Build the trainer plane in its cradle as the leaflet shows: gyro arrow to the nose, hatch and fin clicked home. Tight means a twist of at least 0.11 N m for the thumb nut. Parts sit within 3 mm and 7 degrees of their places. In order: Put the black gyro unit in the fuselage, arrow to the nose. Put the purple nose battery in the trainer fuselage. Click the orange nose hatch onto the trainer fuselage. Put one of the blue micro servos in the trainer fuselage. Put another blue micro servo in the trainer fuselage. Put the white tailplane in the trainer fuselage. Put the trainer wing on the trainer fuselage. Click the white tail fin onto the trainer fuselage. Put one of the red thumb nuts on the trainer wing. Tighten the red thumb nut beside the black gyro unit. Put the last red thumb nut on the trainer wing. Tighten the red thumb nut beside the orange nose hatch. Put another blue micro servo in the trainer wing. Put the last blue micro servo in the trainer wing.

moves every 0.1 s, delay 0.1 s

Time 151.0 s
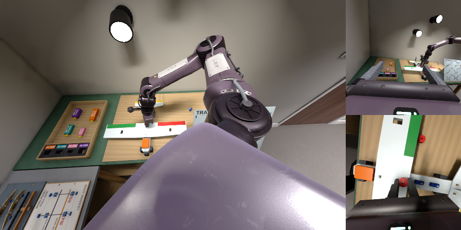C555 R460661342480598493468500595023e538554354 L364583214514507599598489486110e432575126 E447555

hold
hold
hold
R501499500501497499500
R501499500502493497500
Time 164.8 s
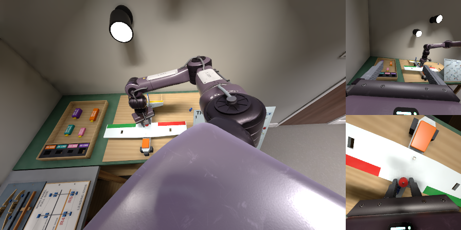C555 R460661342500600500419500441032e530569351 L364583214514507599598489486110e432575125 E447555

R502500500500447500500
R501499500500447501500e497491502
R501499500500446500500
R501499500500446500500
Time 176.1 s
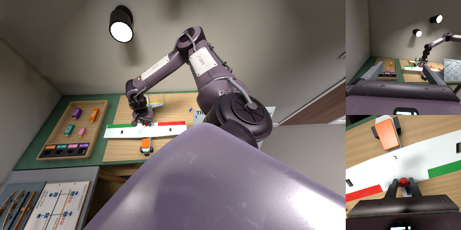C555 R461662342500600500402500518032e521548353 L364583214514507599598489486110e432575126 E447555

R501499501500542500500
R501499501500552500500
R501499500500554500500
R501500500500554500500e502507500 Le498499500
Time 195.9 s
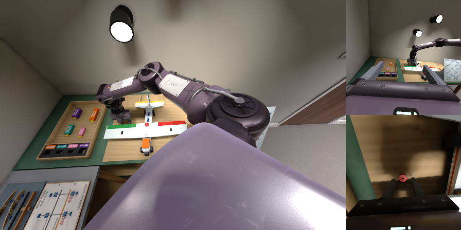C555 R423673350500600500600500505043e487568336 L364583214514507599598489486110e433575126 E447555

R501510499
R502513499
R502514500
R502511500
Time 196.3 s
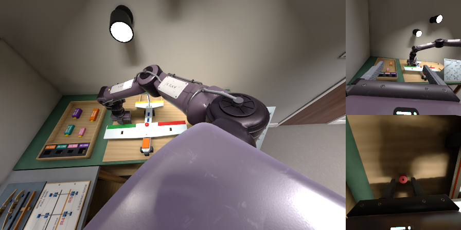C555 R423677350500600500600500505043e486570334 L364583214514507599598489486110e433575126 E447555

R502507500
R502503500
hold
hold
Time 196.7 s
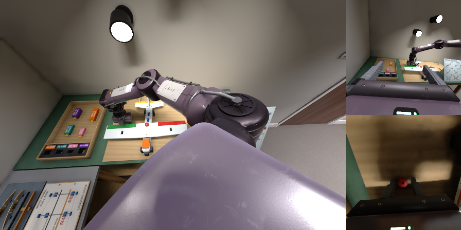C555 R423680350500600500600500505043e485573332 L364583214514507599598489486110e433575126 E447555

hold
R501499500500500500468
hold
hold
hold
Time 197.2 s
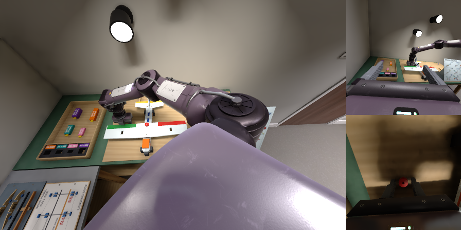C555 R423681350500600500600500505043e485573332 L364583214514507599598489486110e433575126 E447555

hold
hold
hold
hold
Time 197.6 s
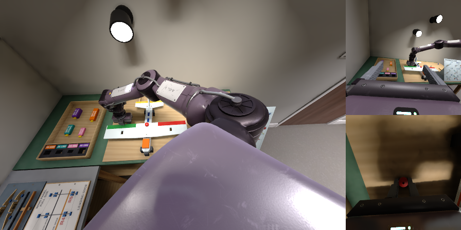C555 R423681350500600500600500505024e485573332 L364583214514507599598489486110e433575126 E447555

R502498499
R502493499
R502488501500498500500
R502488508501493500500
R503489517501487500500
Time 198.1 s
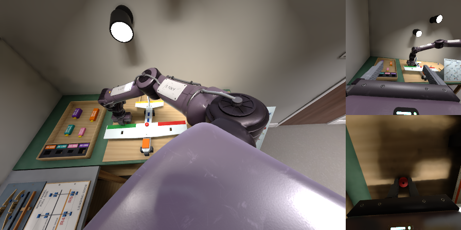C555 R423677351500600500600500508024e485570334 L364583214514507599598489486110e433575126 E447555

R506484525501480501500
R510476530502475501500
R517471523502473501500
R523467511501472501500
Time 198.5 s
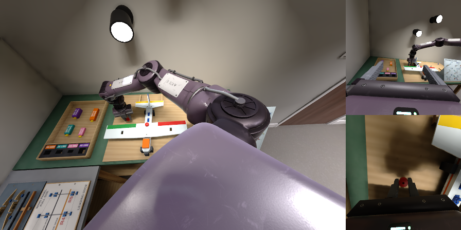C555 R425669362499600503592500539024e491562340 L364583214514507599598489486110e433575125 E447555

R527468498500472500500e529467520
R529470488500473500500
R529474480500473500500
R528478475500473500500
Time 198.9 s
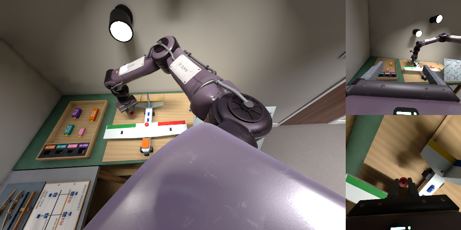C555 R436655360497600503568500574024e505548349 L364582213514507599598489486110e432575125 E447555

R527483472500473499500
R526485471500472499500
R525488470499472499500
R525491469499473499500
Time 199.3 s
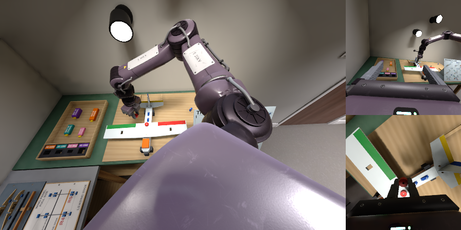C555 R448648348496600502531499595024e516541351 L364582214514507599598489486110e432575126 E447555

R524495469499473499500e514499503
R523499469500473499500
R522505470500473498500e505508502
R519511472500473498500e502512502
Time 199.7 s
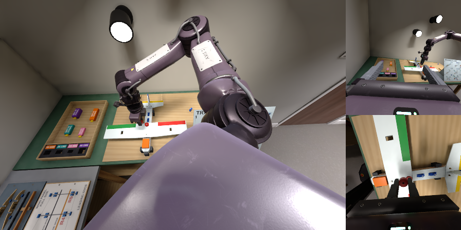C555 R457647334498600500489499599024e521542353 L364583214515507599598489486110e432575126 E447555

R514517479500476498500
R510519487500480499500
R506516494500485500500
R503512498500491500500e496508500
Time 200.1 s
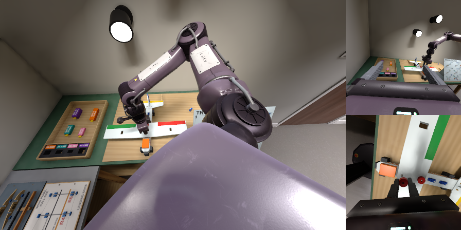C555 R463654326500600500456500590024e520546353 L364583214514507599598489486110e432575126 E447555

R501507499500496500500e498510500
R502505500e499509500
Re500506500
R501501500500500500500
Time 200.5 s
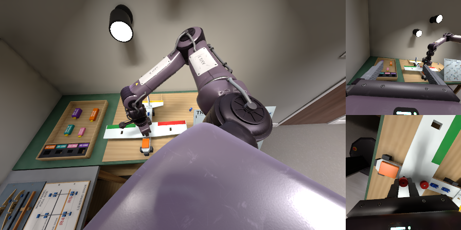C555 R463657325500600500451500587024e520548353 L364582214514507599598489486110e432575126 E447555

hold
hold
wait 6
R501500501
hold
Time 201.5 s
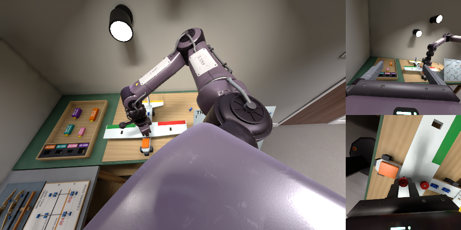C555 R463657325501600500451500587024e519549353 L364582214514507599598489486110e432575126 E447555

R501500500
hold
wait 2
R499500499
R497501499
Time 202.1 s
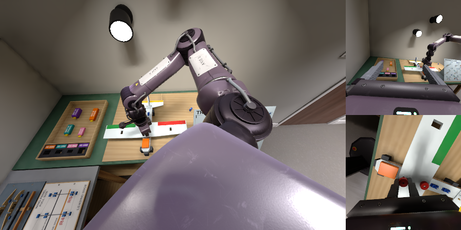C555 R463657325501600500451500587024e519549353 L364582214514507599598489486110e432575126 E447555

hold
R500501500500500501500
hold
hold
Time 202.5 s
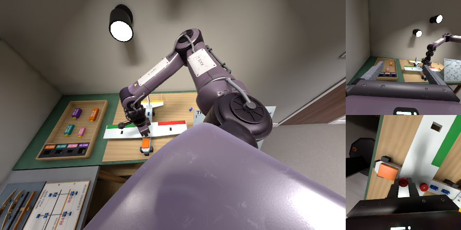C555 R461658325500600500451500587024e518549353 L364582214514507599598489486110e432575126 E447555

R502501500
R501502500
R501502500
R501502500
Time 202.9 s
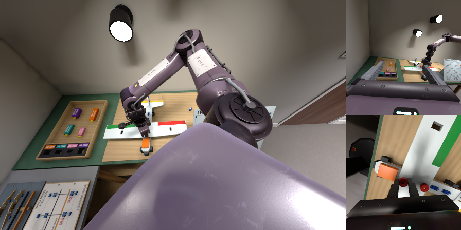C555 R461659325500600500451500587024e518550352 L364582214514507599598489486110e432575126 E447555

R502503500
R502503500
R502502500
hold
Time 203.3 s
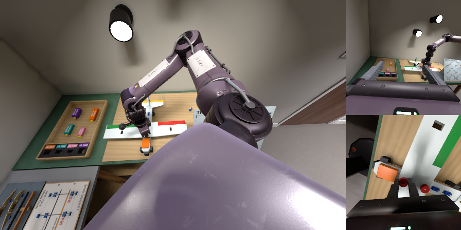C555 R461660325500600500451500587024e518550352 L364582214514507599598489486110e432575126 E447555

hold
R501501500500522500500
R501501500500543500500
R501501500500550501500
R501501500500551501500
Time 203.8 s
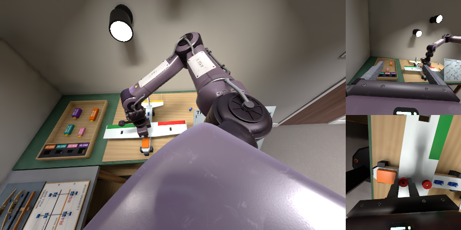C555 R461660325500600500490500599024e519553353 L364582214514507599598489486110e432575126 E447555

R502501500499552500500e502506500
R502501500500552500500
R501501500500551500500
R501501500500551500500
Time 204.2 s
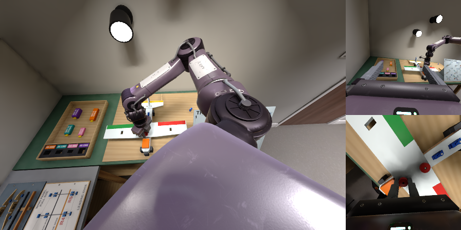C555 R461660325500600500555500584024e520556353 L364583214514507599598489486110e432575126 E447555

R501501500500551501500
R501501500500551501500
R501501500500551500500e501505500
R501501500500551500500
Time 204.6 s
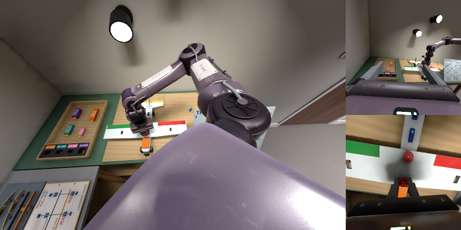C555 R461660325500600500598500521023e523560353 L364583214514507599598489486110e432575126 E447555

R501501500500551500500
R501501500500551500500
R501501500500551501500
R501501500500551501500e501505499
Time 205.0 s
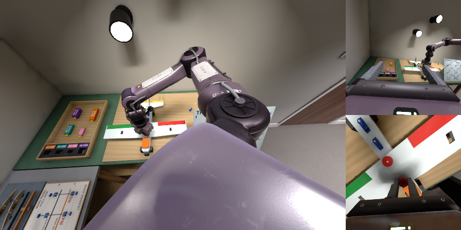C555 R461660325501600501579500439023e524564352 L364582214514507599598489486110e432575126 E447555

R501501500500551500500
R501501500499551500500
R501501500500552501500
R501501500500551500500
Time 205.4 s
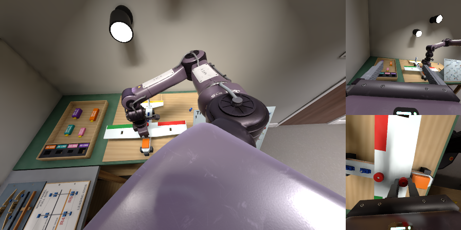C555 R461661325500600500514500401023e525566352 L364583214514507599598489486110e432575126 E447555

R501501500500551500500e500505499
R501501500500551501500
R501501500500551501500
R501501500500547500500
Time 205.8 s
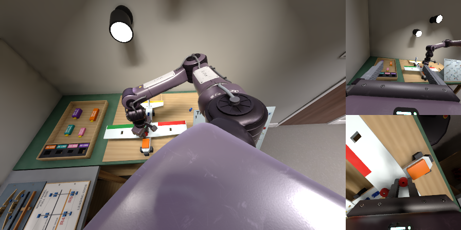C555 R461661325500600500441500420023e526569352 L364583214514507599598489486110e432575126 E447555

R501501500500530500500
hold
hold
hold
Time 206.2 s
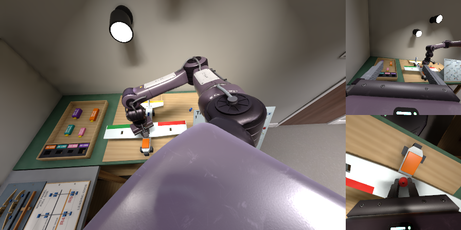C555 R461661325500600500416500446023e527570351 L364583214514507599598489486110e432575126 E447555

R501500500500500500500
hold
hold
hold
hold
hold
hold
hold
R501500500500500500510
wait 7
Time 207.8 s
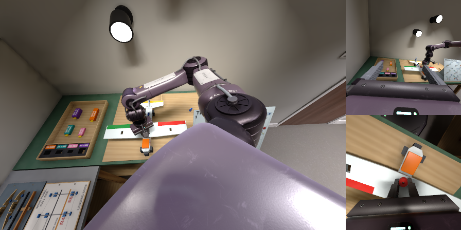C555 R461661325501600500416500446024e526570351 L364583214514507599598489486110e432575126 E447555

hold
hold
R502499500500495500500
R502500500500475501500
